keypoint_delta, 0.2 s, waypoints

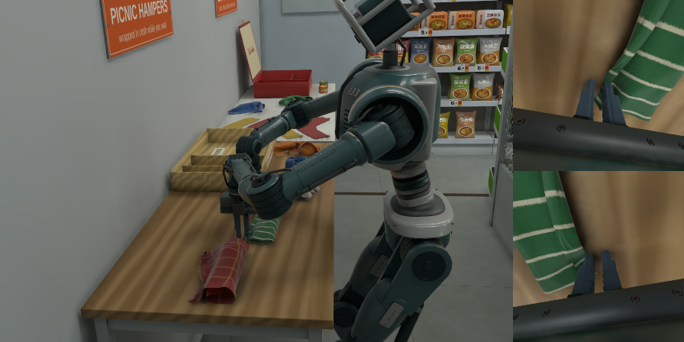R -41 691 1572, 1 100 -1, -99 1 14, 12. L -69 690 1404, 0 100 0, 99 0 -14, 12. Base. Camera 706, -1 34 94, 100 4 0

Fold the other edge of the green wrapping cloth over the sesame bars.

R491500501499500500499500500 L491500501499500501499499501 B500500500
